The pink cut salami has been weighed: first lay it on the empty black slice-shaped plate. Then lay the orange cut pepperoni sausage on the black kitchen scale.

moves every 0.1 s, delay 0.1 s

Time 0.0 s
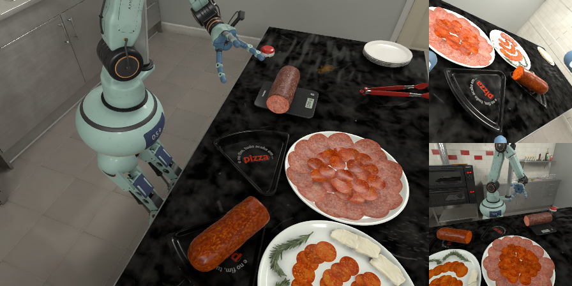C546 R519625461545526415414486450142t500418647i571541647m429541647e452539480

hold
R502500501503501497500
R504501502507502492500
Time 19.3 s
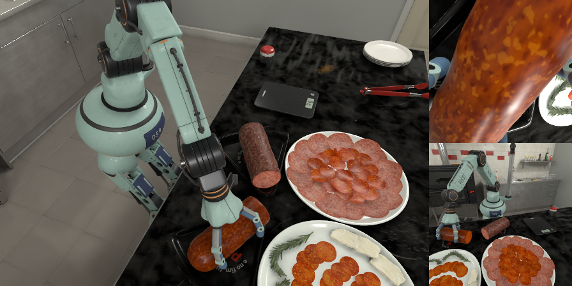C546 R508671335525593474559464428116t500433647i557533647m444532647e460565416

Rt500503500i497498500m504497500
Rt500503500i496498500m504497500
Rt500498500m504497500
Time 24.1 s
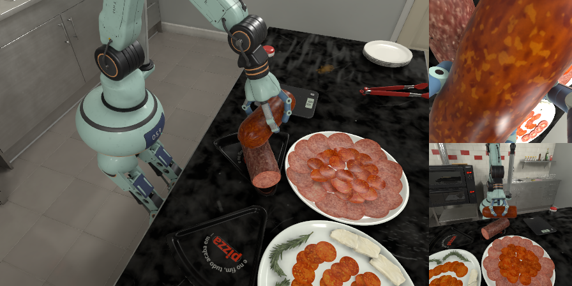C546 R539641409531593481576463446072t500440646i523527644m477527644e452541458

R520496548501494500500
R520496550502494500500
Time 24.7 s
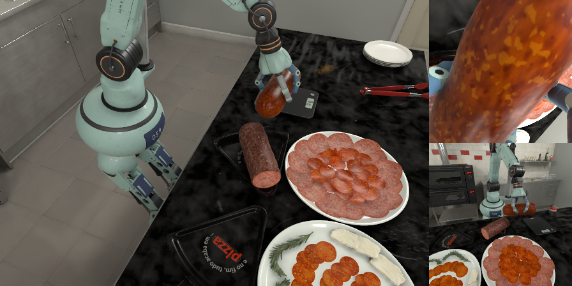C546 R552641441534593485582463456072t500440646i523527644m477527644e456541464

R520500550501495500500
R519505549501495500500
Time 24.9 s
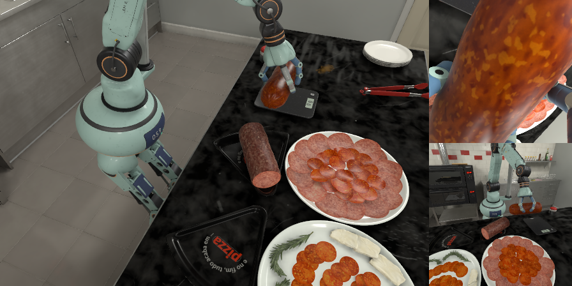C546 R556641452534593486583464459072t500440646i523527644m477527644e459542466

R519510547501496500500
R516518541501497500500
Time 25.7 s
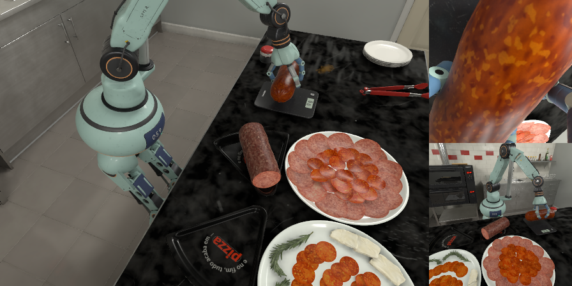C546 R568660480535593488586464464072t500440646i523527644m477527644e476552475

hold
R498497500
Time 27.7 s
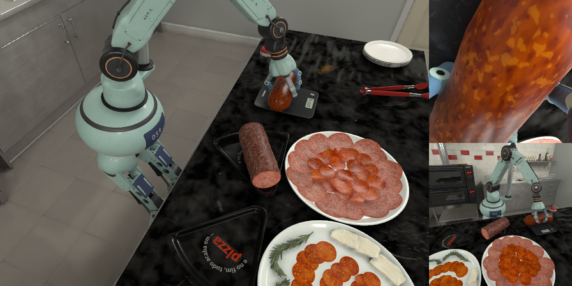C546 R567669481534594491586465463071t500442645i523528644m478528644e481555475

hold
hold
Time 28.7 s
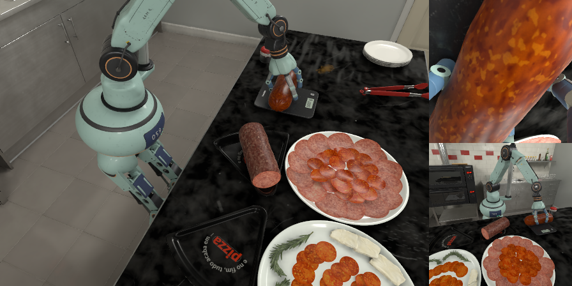C546 R567668481534594490586465463106t500435650i547536651m453536651e480555475

Rt500478493i518503496m482503496
Rt500481492i505498499m498500499
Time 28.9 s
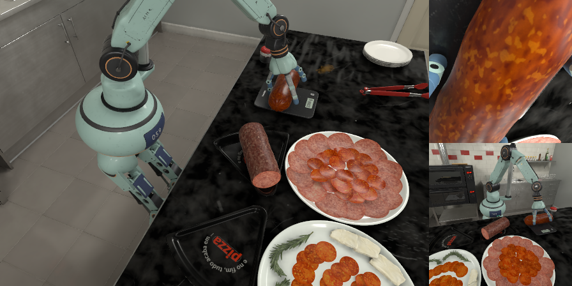C546 R567668481533594491586466463142t500426649i572544646m426543645e480555475

Ri496497502m505498502
hold
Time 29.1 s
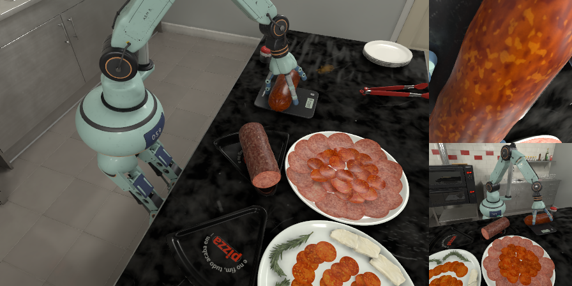C546 R567668481533594491587466463142t500416645i573542646m427542646e480555475

Rt500496498
Rt500498499
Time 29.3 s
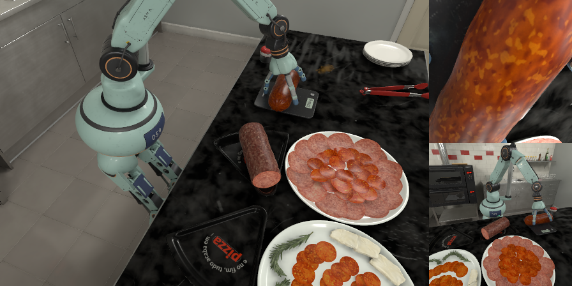C546 R567668481533594491587467463142t500413644i571541647m429542646e480555475

R498503500t500500501
R495495501t500501501
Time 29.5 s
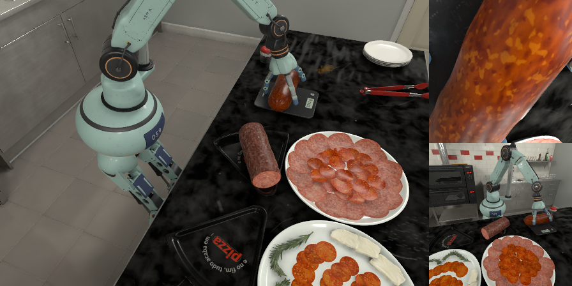C546 R567668481532594491587467463142t500414644i571541647m429541646e480555475

R491485502t500501501
R487471503t500503502
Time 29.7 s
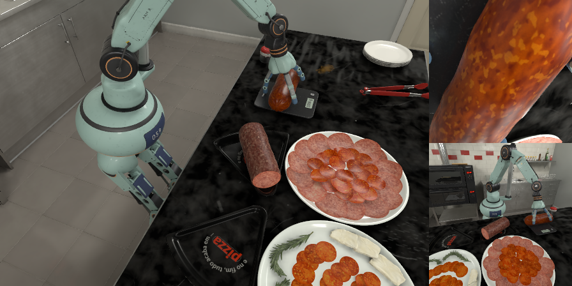C546 R566666481533594491586466463142t500414645i571541647m429541646e479554475

R483463504t500504502
R480457505
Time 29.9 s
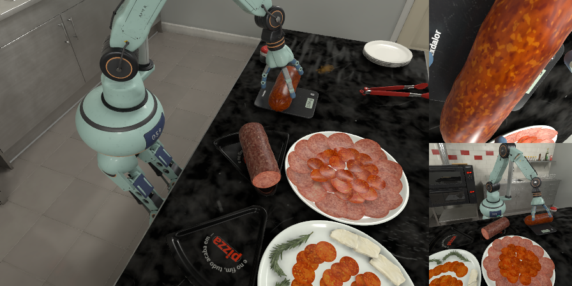C546 R563659482534594490586465463142t500416646i571541647m429541646e474551475

R480456504
R481459502
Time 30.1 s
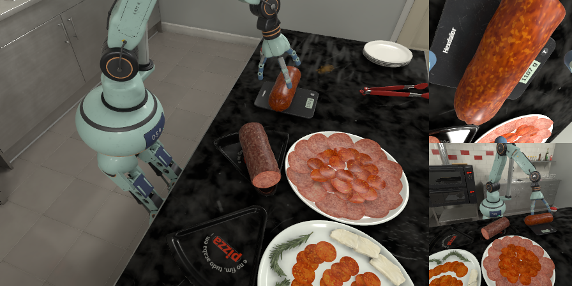C546 R558650483534593490586464463142t500418647i571541647m429541646e467546474

R483465501
R487473500
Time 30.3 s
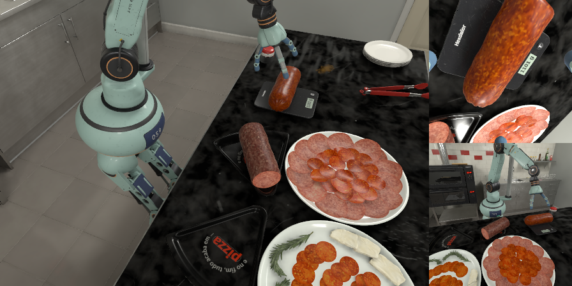C546 R554641483535593490586464463142t500418647i571541647m429541646e459542473

R490480500
R495490500
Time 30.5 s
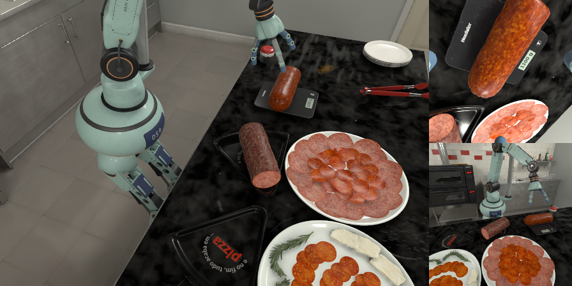C546 R551635483534593490586465463142t500418647i571541647m429541646e454540472

hold
hold
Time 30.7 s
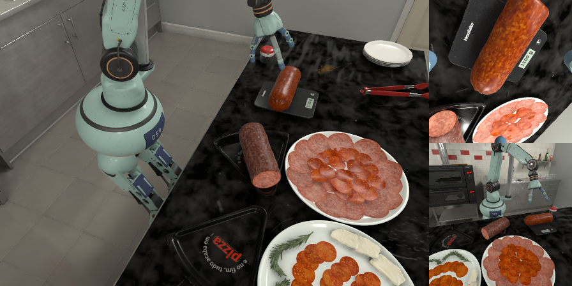C546 R550634483534594490586465463142t500418647i571541647m429541646e452539472

hold
hold
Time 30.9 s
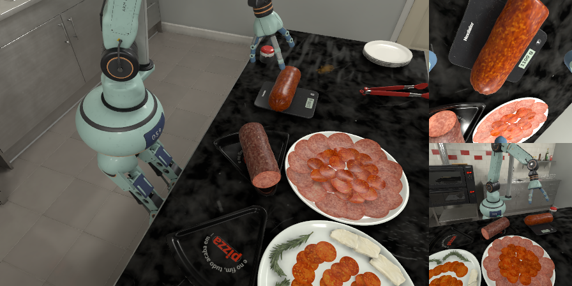C546 R550634483534594490586465463142t500418647i571541647m429541646e452539472

hold
hold
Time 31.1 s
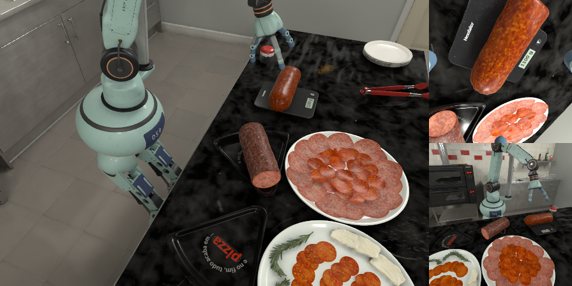C546 R550634483534594490586465463142t500418647i571541647m429541646e452539472

hold
hold
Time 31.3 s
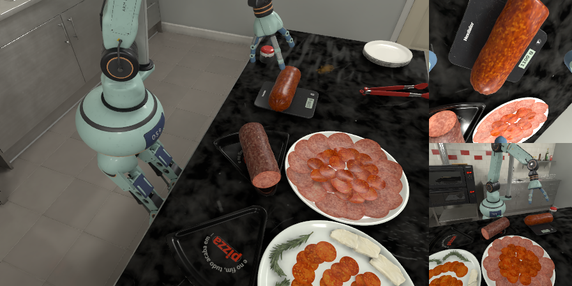C546 R550634483534594490586465463142t500418647i571541647m429541646e452539472

hold
hold
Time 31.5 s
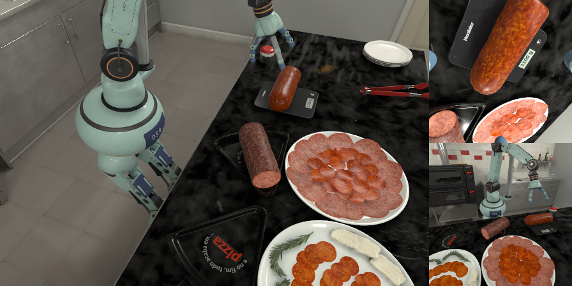C546 R550634483534594490586465463142t500418647i571541647m429541646e452539472

done
